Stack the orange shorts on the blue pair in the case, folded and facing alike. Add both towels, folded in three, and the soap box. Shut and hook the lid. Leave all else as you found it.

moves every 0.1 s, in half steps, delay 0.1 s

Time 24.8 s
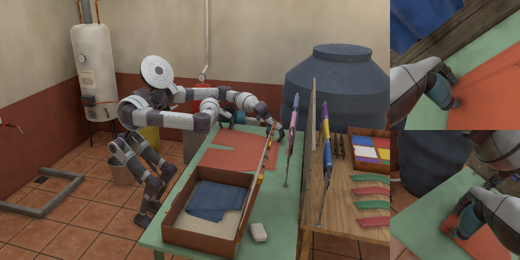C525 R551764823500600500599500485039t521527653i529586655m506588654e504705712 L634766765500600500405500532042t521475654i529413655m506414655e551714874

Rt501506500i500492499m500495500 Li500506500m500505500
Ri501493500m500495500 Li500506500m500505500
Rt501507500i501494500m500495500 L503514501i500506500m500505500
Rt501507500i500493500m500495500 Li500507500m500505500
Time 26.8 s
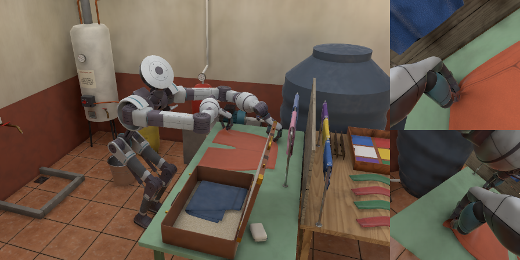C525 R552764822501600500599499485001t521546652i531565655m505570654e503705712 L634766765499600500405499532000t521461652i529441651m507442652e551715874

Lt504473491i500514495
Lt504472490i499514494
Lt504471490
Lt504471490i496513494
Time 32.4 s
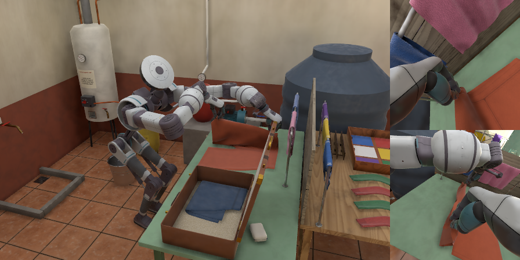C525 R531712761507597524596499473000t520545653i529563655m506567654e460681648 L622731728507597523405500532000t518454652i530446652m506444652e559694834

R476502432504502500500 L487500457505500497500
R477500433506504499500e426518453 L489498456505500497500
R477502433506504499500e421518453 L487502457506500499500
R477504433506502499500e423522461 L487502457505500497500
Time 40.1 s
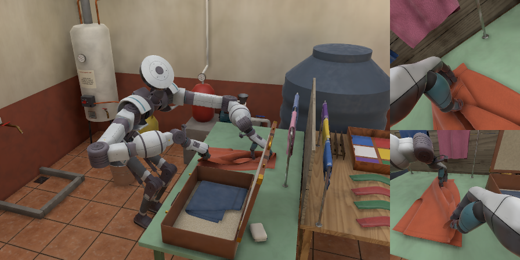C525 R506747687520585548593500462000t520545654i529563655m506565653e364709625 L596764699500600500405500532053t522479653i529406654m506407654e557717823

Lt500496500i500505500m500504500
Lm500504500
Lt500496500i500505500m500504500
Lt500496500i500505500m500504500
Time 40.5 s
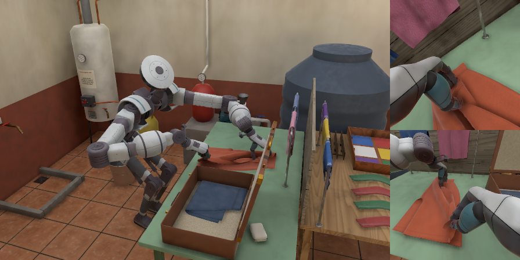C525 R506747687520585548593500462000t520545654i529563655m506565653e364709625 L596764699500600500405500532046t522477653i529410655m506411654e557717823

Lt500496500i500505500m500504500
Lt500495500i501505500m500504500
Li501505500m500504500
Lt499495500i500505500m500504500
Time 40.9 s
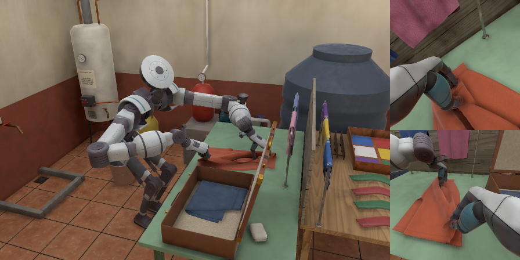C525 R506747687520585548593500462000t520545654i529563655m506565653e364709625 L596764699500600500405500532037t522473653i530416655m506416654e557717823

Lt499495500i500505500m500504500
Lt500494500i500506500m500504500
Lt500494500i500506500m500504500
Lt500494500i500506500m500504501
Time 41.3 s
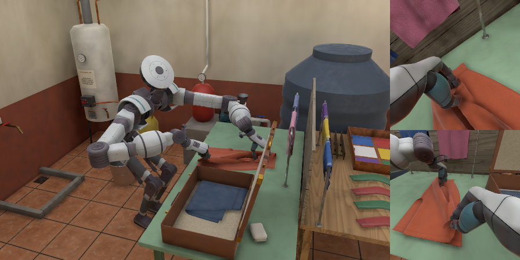C525 R506747687520585548593500462000t520545654i529563655m506565654e364709625 L596764699500600500405500532026t521468654i530422655m506421654e557717823

Lt500494499i500507499m500504500
Lt500493500i500507500m500505500
Lt500494500i500507500m500506500
Lt500495500i500506500
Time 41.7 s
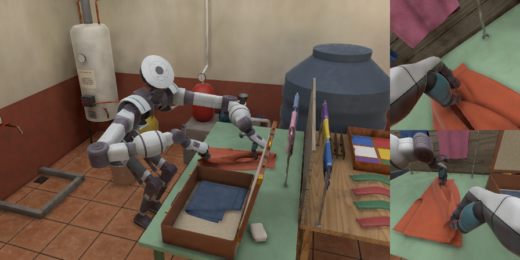C525 R506747687520585548593500462000t520545654i529563655m506565653e364709625 L596764699500600500405500532016t521463654i530428655m506426655e557717823

Lt500493499i500508499m500506499
Lt500493499i500508499m500506499
Li500508499m500506500
L500502500t500494500i500505499m500505500
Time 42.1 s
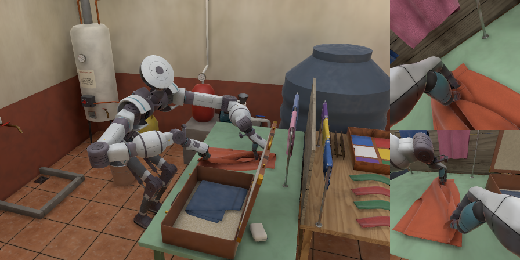C525 R506747687520585548593500462000t520545654i529563655m506565653e364709625 L596764699500600500405500532006t522458654i530433656m506432655e557717823

Lt500499500i499503499m500506500
Lt500496499i499505498m500502499
Lt501484495i499512495m500505497
Lt502472490i499518492m500508495
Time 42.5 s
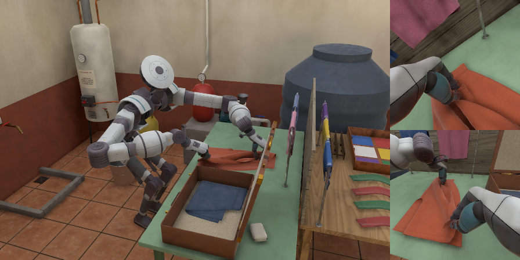C525 R506747687520585548593500462000t520545654i529563655m506565653e364709625 L596764699500600500405500532002t521459654i530438655m506436655e557717823

Lt504465486i499522490m501510494
Lm501508496
hold
hold
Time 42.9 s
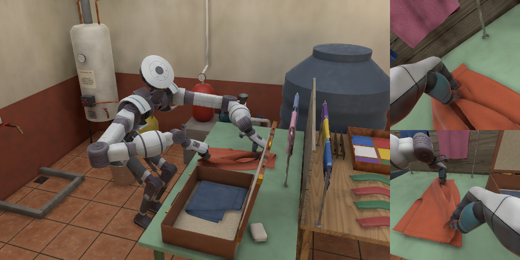C525 R506747687520585548593500462000t520545654i529563655m506565653e364709625 L596764699500600500405500532000t521457654i529438655m507440653e557717823

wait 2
R504492507 L503498501
R507484517498498501500 L505494502
R510474528495498503500 L508488503
R514468536495496503500 L509482504
R517460541495496503500 L510478506
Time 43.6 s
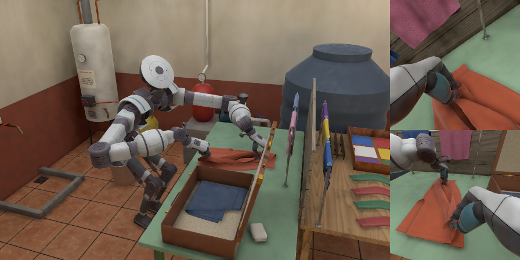C525 R508744691519586547593500463000t520545654i529563655m506565653e370709624 L597762699500600500405500532000t521457654i529438655m507440653e557716823

R518456547493496504500 L511476508
R517456550492496502500 L512476510
R520456551492496502500e568484496 L514474511e504480507
R520458551493494504500 L513474511
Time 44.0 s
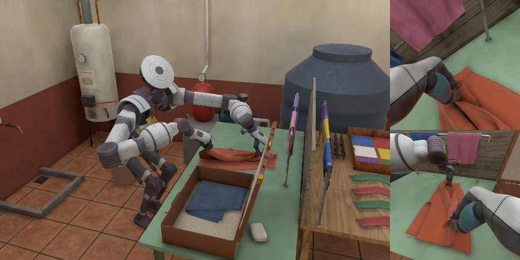C525 R511736699516588544594500465000t520545654i529563655m506565653e380708623 L599758700500600500405500532000t521457654i529438655m507440653e557714824

R520458551493494504500 L513472511
R520462551495496503500 L512478514
R520462551494498501500 L514476513
R519462553494496501500e573474507 L514474513
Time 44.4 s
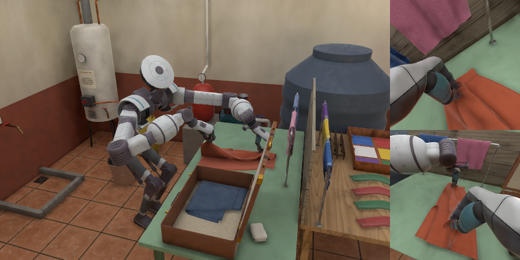C525 R515728710513591540595500469000t520545654i529563655m506565653e395705623 L602753703500600500405500532000t521457654i529438655m507440653e558711826

R519462553495496503500 L513474516
R519462553495498503500 L514474518
R519462553494498501500 L515476519
R520464555494496501500 L516476521
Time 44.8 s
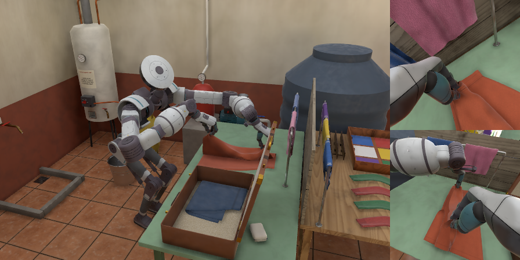C525 R518720721511592536596500471000t520545654i529563655m506565653e411699625 L604747706500600500405500532000t521457654i529438655m507440653e558709828

R520464555494496501500 L514476522
R520464555495498503500e574462525 L514474522
R520464555495498503500e570458527 L515474524
R520466555494496501500e571462533 L516474526
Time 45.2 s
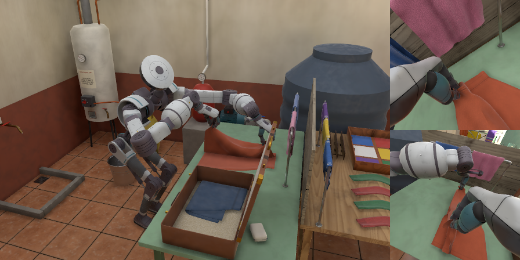C525 R522713732509594533596500473000t520545654i529563655m506565653e427693629 L607743710500600500405500532000t521457654i529438655m507440653e559707831

R521468557494496501500e570462536 L517474527
R521466557494498501500e569462536 L517474527
R521468557494498501500e564462537 L517476527
R519470553496496500500e558464538 L517476527e500484518
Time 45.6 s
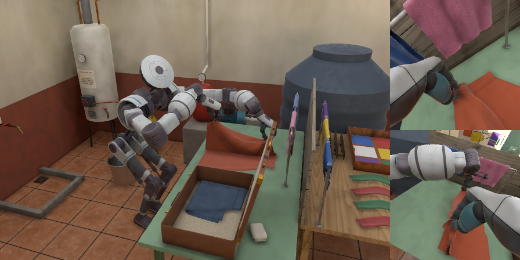C525 R526706743508595529597500475000t520545654i529563655m506565653e441685636 L611737716500600500405500532000t521457654i529438655m507440653e559704836

R516474548496498500500e550468535 L515478524e499484521
R512480536496498502500e540474529 L510480520
R508488525e528484524 L507490514
R506492512e513490511 L504494507
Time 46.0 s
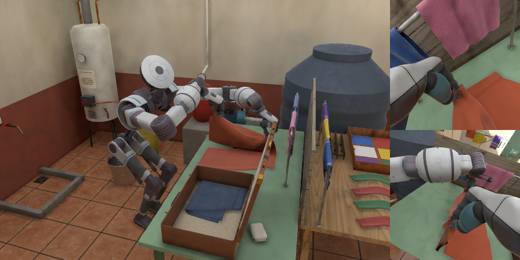C525 R530700754506597525597500477000t520545654i529563655m506565653e453678644 L614732721500600500405500532000t521457654i529438655m507440653e559701840

R502498504 L501500502
hold
hold
hold
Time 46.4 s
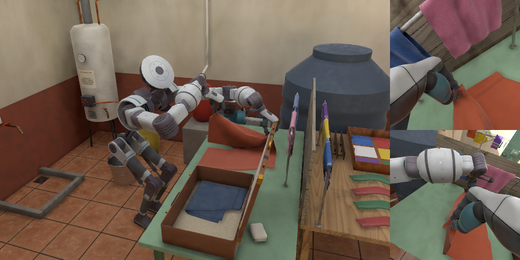C525 R530700755506597525597500477000t520545654i529563655m506565653e454677645 L614732722500600500405500532000t521457654i529438655m507440653e559702840

hold
hold
hold
hold
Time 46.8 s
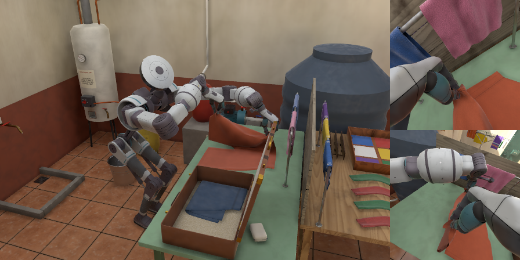C525 R530700755506597526597500477000t520545654i529563655m506565653e453677645 L614732722500600500405500532000t521457654i529438655m507440653e559702840

hold
hold
hold
hold
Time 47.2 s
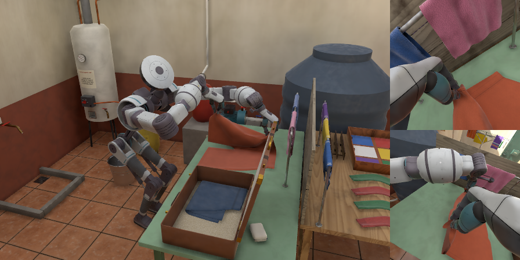C525 R530700755506596526597500477000t520545654i529563655m506565653e453677645 L614732722500600500405500532000t521457654i529438655m507440653e559702840

hold
hold
hold
hold
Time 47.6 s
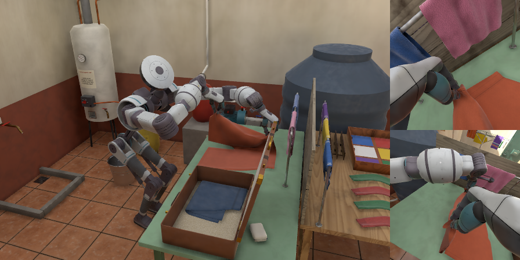C525 R530700755506596526597500477000t520545654i529563655m506565653e453677645 L614732722500600500405500532000t521457654i529438655m507440653e559702840

hold
hold
hold
hold
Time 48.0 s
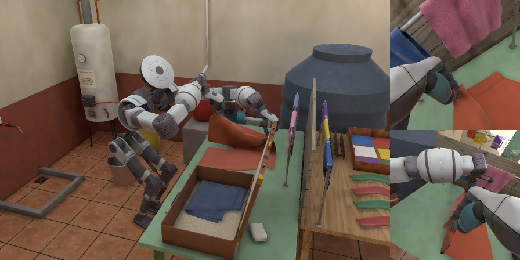C525 R530700755506596526597500477000t520545654i529563655m506565653e453677645 L614732722500600500405500532000t521457654i529438655m507440653e559702840

hold
R498502496502500499500 L499500498504500498500
R497504490504502498500 L499500494507500496500
R493508481508502498500 L497502490512502496500
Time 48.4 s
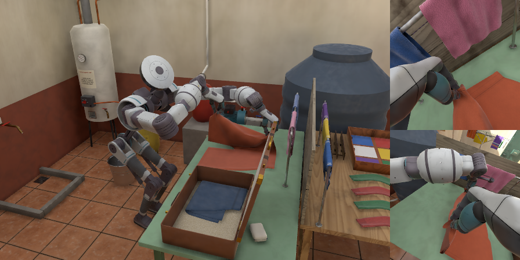C525 R530700755506596526597500477000t520545654i529563655m506565653e453678644 L614732722500600501405500532000t521457654i529438655m507440653e559701840

R491512473510502497500 L497502486515504494500
R489516470513502495500 L495504482519504493500
R488518468516502496500 L494504480520504492500
R486522464516502496500 L495506482520504492500
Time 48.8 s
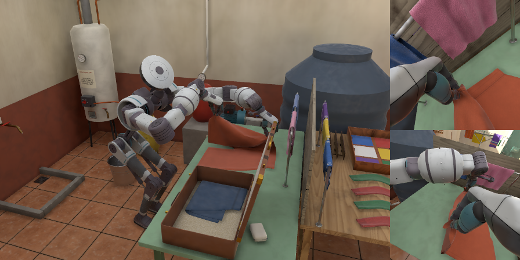C525 R529703750509594534597499475000t520545654i529563655m506565653e444686638 L614733719505599513406501534000t521457654i529438655m507440653e559699832

R486524464514502497500 L494508480520504492500
R488524464514504497500 L494510480521504493500
R487526462514504497500e437540470 L493510479521504493500
R486528460516502496500e428540470 L493512479520504492500
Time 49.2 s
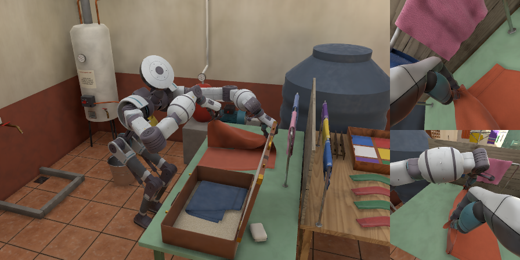C525 R526707744512590542596500474000t520545654i529563655m506565653e436693633 L613734717510596525407500537000t521457654i529438655m507440653e558697825

R483530459516502496500 L493512479522504491500
R483532459513504495500 L492514477520504492500
R484534456513506495500 L492514475519506493500
R484536456513506495500 L494518476518506491500e492490459
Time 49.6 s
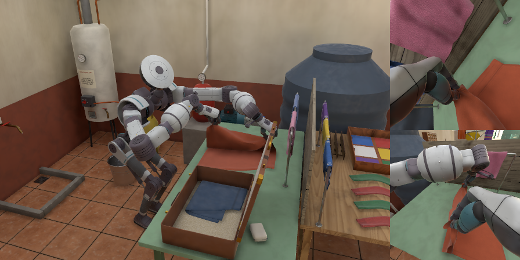C525 R523713735515585551596500471000t520545654i529563655m506565653e421702627 L612737713517591539408500540000t521457654i529438655m507440653e557695816

R483540455513506495500 L493520474518506491500
R481544451513506495500 L492520472518504491500
R480548449513506495500 L489522470516504492500
R479550450513506495500 L491524469516504492500
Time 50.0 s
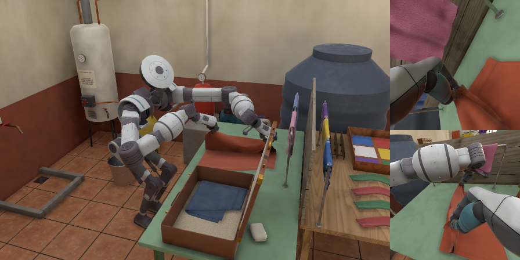C525 R520721726520579558595499467000t520545654i529563655m506565653e404710624 L611740708524584549410500543000t521457654i529438655m507440653e555694807

R479548450512506496500e410516495 L491526471518506491500
R480548449512506496500e414510500 L491526471518506491500
R481548451513506495500e419510504 L490524472516506492500
R481548451512506496500 L492522472514504493500
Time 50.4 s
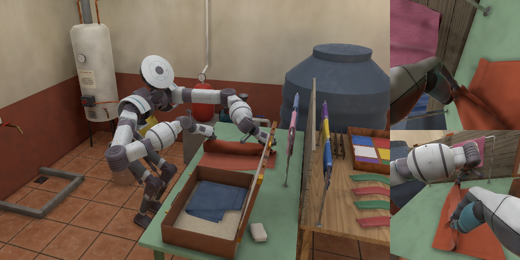C525 R517730716525573563593500464000t520545654i529563655m506565653e386714623 L609745702531575558411500546000t521457653i529438655m507440653e552695797

R481544451510506497500 L492524472514502493500
R481544451507506496500 L492524472512502494500
R482544453505506497500 L493524474511504492500
R480544454505506497500 L494522476511504492500
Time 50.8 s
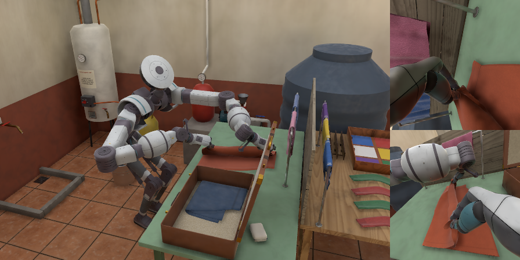C525 R513740706529568567592500460000t519545654i529563655m506565653e371715624 L608750697535568565412500548000t521457653i529438655m507440653e549697787

R480544454505506497500 L492522475511502494500
R480544452506506499500 L493522474511502494500
R482544453506508499500 L493522474510502493500e479508459
R483540455504506498500 L494522476510502493500e479508464
